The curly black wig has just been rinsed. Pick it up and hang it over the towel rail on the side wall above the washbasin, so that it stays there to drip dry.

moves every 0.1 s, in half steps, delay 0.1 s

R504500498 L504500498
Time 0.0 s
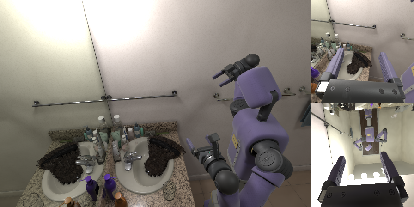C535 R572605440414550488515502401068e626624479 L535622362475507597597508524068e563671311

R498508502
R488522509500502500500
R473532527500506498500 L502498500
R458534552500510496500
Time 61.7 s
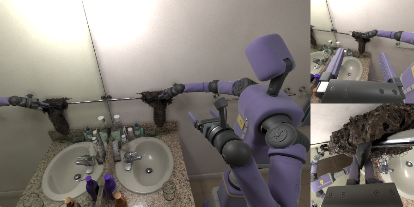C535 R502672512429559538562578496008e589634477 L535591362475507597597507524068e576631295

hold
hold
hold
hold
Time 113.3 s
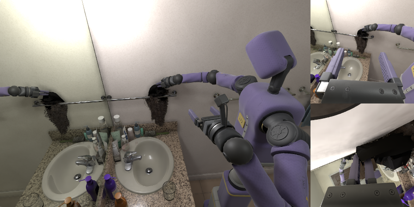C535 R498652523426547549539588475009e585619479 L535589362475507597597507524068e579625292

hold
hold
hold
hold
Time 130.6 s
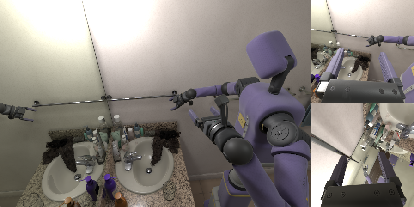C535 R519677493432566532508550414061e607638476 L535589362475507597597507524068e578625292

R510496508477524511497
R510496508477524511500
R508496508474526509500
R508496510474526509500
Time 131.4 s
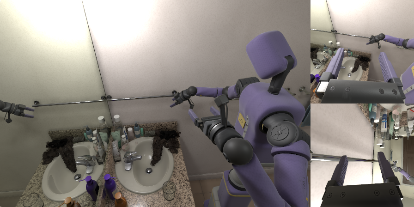C535 R522676497435569532468513406058e609644472 L535589362475507597597507524068e578625292

R506496504484516507497
R506498502492508502497
R504498500498502500500
hold
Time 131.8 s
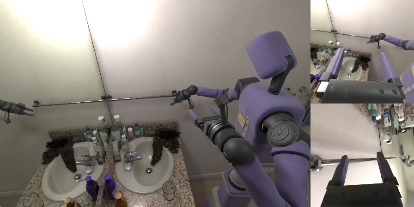C535 R523675499436570532456500410055e609646471 L535589362475507597597507524068e578625292

hold
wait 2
R504500498 L504502498
R504508498e496510498 L504508498e498508502
R502518498e496522498 L504516498e496518502
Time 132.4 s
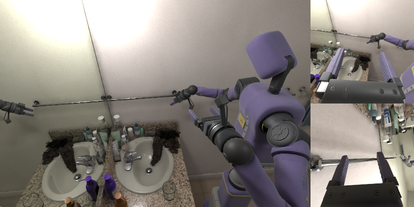C535 R523676499436570532456500410055e609645471 L535589362475507597597507524068e579625292

R502524500e494532498 L504526498e496528500
R502532500e496538498 L502534498e496536500
R502540498e496542498 L504542498e498542502
R504548498e496546496 L504550498e502548502
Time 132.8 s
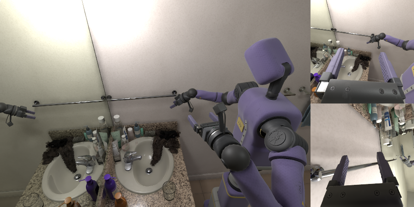C535 R523683499436570532456500410055e608652470 L535596362475507597597507524068e578631292

R504546500e496544496 L504548498e502546500
R504540500e496542498 L504542498e498540500
R502540498e496542498 L504542498e498542500
R502538498e496542500 L504538498e496540502
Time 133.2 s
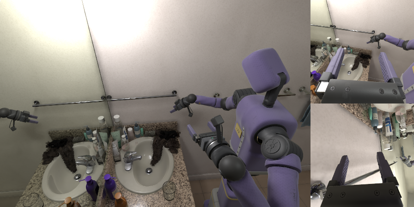C535 R523693499436570532456500410055e608662469 L535606362475507597597507524068e579640292

R502538498e496542500 L504538498e496540502
R504540498e498542500 L504542498e498542500
R504542498e498544498 L504544498e498544502
R502538498e496542500 L504540498e496542502
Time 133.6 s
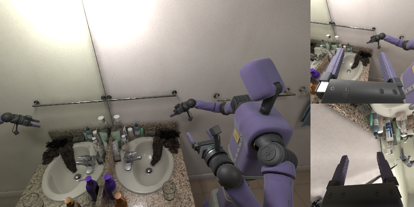C535 R523702499436570532456500410055e608671469 L535616362475507597597507524068e579650291

R502538498e496542500 L502540498e496540500
R502540500e496542500 L502542498e496542500
R504542500e496544498 L504542498e496544502
R504538498e496542498 L504538498e496542500
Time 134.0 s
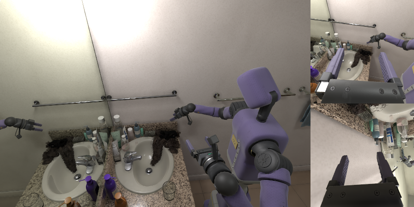C535 R523712499436570532456500410055e608681469 L535625362475507597597507524068e579659291

R502538498e496540500 L504538498e496540500
R502538498e496540500 L504540498e498540500
R502538498e496540500 L504540498e498540500
R504538500e496540500 L502538498e496540500
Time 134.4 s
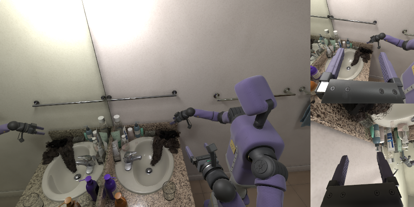C535 R523721499436570532456500410055e608690469 L535634362475507597597507524068e579668291

R504538500e496542500 L502538498e496540500
R502538498e496544498 L504540498e496542500
R502540498e496544498 L504542498e496544500
R502540498e496542500 L504542500e496544500
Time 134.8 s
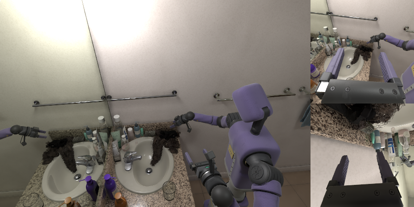C535 R523730499436570532456500410055e608699469 L535643362475507597597507524068e579677291

R502534500e496542500 L504536500e494540500
R502526500e496538502 L504528498e492534500
R504518498e496528502 L504518498e494522500
R504508498 L504508498e496510500
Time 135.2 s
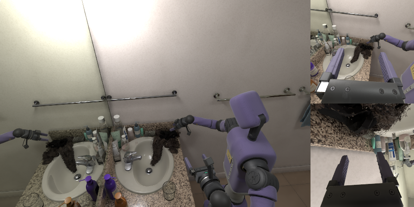C535 R523737499436570532456500410055e608708469 L535651362475507597597507524068e578686291

L504502498
hold
hold
R500502500500502500500
R492508508500508502500
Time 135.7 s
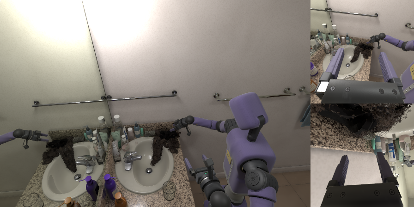C535 R523738499436570532456500410055e608710469 L535651362475507597597507524068e578687291

R483516517502516502500
R471530527502526502500
R461540532502532502497
R459540526500530502500e436484505
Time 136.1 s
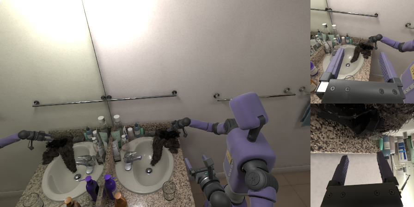C535 R518743504440569542443500418055e601712467 L535651362475507597597507524068e578687291

R465536522500526502500e446446539
R479534527502524502500e448438537
R489534525502518502500e449456516
R493534518500512502500e454478498
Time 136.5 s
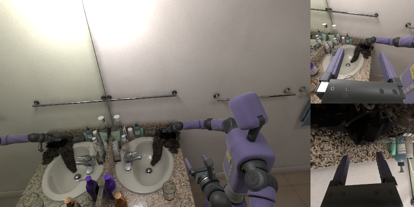C535 R510752509449567553428500431052e589705471 L535651362475507597597507524068e578687291

R496534508e459492488
R498534502500502500500e465500482
R500532500e469504479
R502522498e475506483
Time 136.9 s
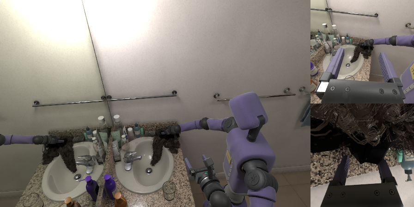C535 R509760512451567556425500434052e580702469 L535651362475507597597507524068e578687291

R504508498e486504491
hold
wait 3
R502498496
hold
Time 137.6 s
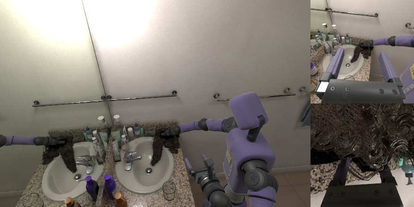C535 R509762512451567555425500434052e578702467 L535651362475507597597507524068e578687291

hold
R504504498
R504510498498498498460
R502506496498496498460
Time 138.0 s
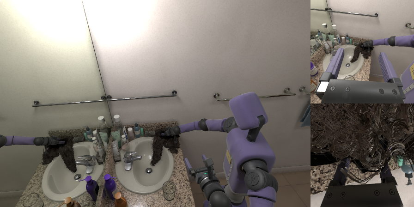C535 R509763512451567555425500434052e578703467 L535651362475507597597507524068e578687291

R502500496500498500490
R506498498500500500490
R506498498500500500490
R504498498500500500490
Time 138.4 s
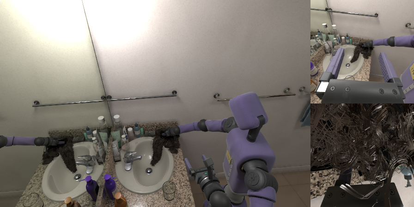C535 R508764511450568554426500432037e577703466 L535651362475507597597507524068e578687291

R504498498500500500490
R504498498500500500490
R504498498500500500490
R502496498500500500490
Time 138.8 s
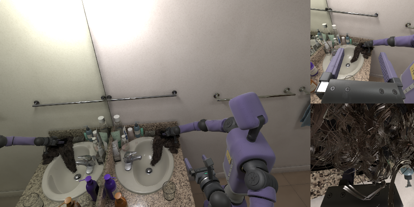C535 R509764512450568554426500432026e577703466 L535651362475507597597507524068e578687291

R504496498500500500492
R504498498500500500491
R504498498500500500494
R502498496500500500494
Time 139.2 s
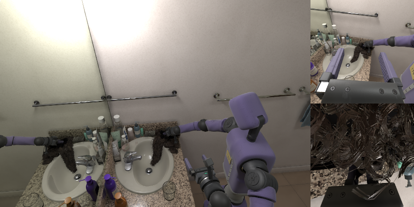C535 R509764512450568554426500432013e577703466 L535651362475507597597507524068e578687291

R504498498500500500494
R504498498500500500494
R504498498500500500495
R502494496
R502484494500498500500
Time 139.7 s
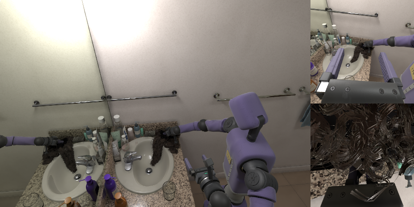C535 R509764512450568554426500433011e577703466 L535651362475507597597507524068e578687291

R500470492500494500500
R498452490500492500500
R497438486500490498500
R497434480500486498500
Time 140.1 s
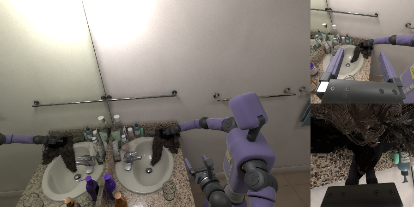C535 R508758510449568552428500430011e580700471 L535651362475507597597507524068e578687291

R493432478502484500500
R491428474506484500500
R488424469508480500500
R488420463510478498500
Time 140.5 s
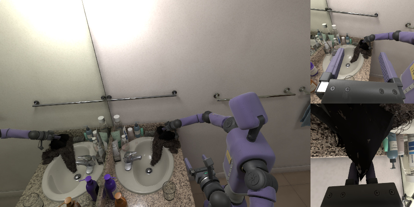C535 R506743506444568548436503423011e585693477 L535651362475507597597507524068e578687291

R488420459512476497500
R486420459514476499500
R486420459514476499500
R486420459514476499500
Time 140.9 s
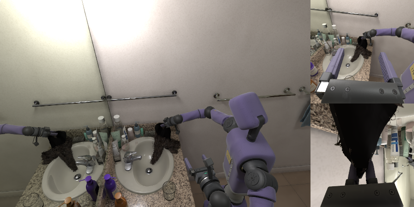C535 R503726498438565544451511414011e588686480 L535651362475507597597507524068e578687291

R488424463512476499500
R491440470508482500500
R495460478506488500500
R499478488
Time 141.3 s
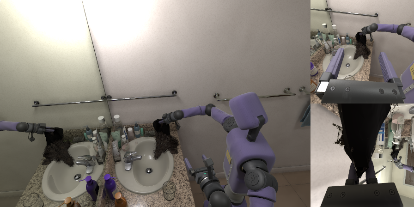C535 R500711490432562539465519408011e588682481 L535651362475507597597507524068e578687291

R502492496502498500500
hold
hold
hold
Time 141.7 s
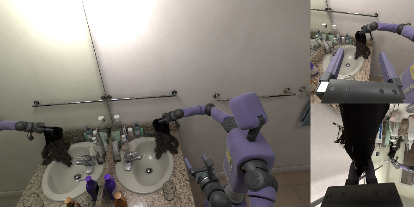C535 R499709489431561538468521408011e587681481 L535651362475507597597507524068e578687291

hold
hold
R502498500
hold
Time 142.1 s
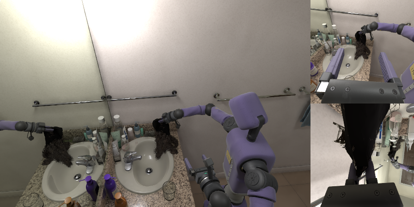C535 R499709489431561538468521408011e587681481 L535651362475507597597507524068e578687291

hold
hold
hold
hold
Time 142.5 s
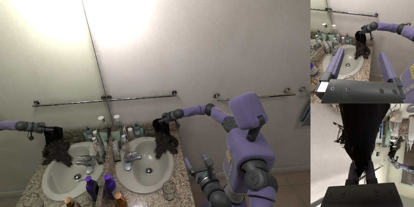C535 R499709489431561538468521408011e587681481 L535651362475507597597507524068e578687291

R504492498e494494498 L504494498
R504482498e496486498 L504484498e496486502
R504474498e496482496 L504476498e498478502
R504466498e496476496 L504468496e498470502
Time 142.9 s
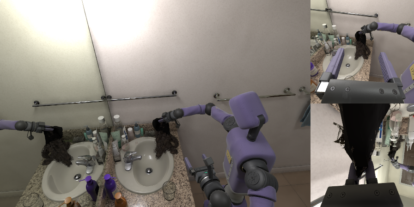C535 R499707489431561538468521408011e587679481 L535649362475507597597507524068e578685291

R504458498e496472496 L504460496e496462502
R504450496e494470496 L504452498e492456502
R502452496e494470496 L504452498e492458502
R502460498e494472496 L504462498e496464502
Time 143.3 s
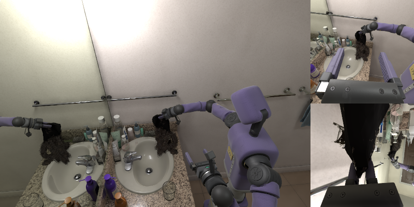C535 R499698489431561538468521408011e587673481 L535641362475507597597507524068e578677291

R504464498e496474496 L504468498e498468504
R504462498e496470496 L504464498e498466504
R504458498e496466496 L504460496e496462502
R504460498e496468496 L504462496e496464502
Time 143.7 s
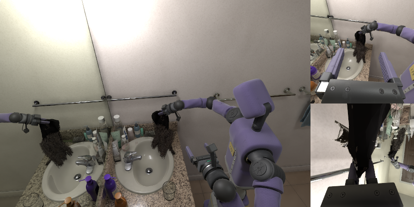C535 R499690489431561538468521408011e587666481 L535632362475507597597507524068e578669291

R504462498e494470496 L504464498e496464502
R502464498e494472494 L502466498e498466502
R502460498e494470494 L502462498e498464504
R504456498e496464496 L504458498e496460504
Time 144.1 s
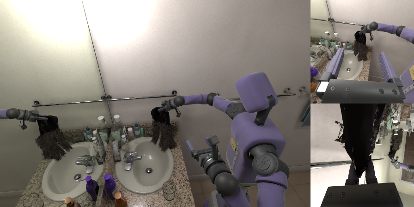C535 R499682489431561538468521408011e587658480 L535624362475507597597507524068e578660291

R504454498e496462496 L504456498e496458502
R504456498e496464496 L504460496e498460502
R504456498e496464496 L504460496e498462502
R504456498e494464496 L504458498e496460502
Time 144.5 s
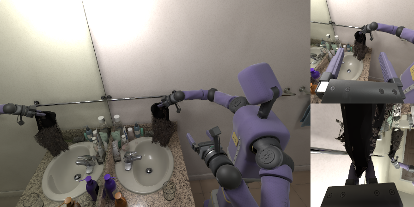C535 R499673489431561538468521408011e587650480 L535615362475507597597507524068e578651291

R504456498e494466496 L504458498e494460502
R504460496e494470496 L504462498e496464502
R504464496e494470496 L504466496e498466502
R504462498e494470496 L504464496e498466502
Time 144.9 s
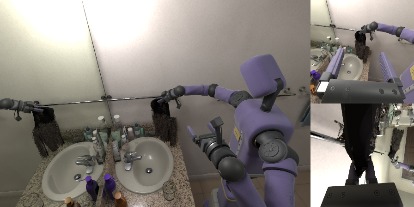C535 R499664489431561538468521408011e587642480 L535606362475507597597507524068e578642291

R504462498e494470496 L504464498e496466504
R504462498e494468496 L504464498e496464504
R504458498e494468496 L504462498e496462502
R504460498e494470496 L504462496e496464502
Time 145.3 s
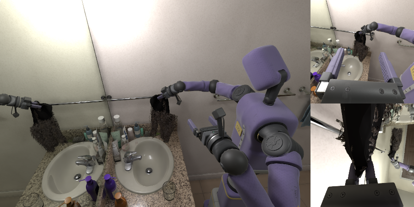C535 R499656489431561538468521408011e587634479 L535598362475507597597507524068e578634291

R504462498e494472494 L504464496e496466504
R504466498e496470494 L504468498e500466504
R504474496e496474494 L504476498e502472502
R504484496e494488496 L504486496e498484504
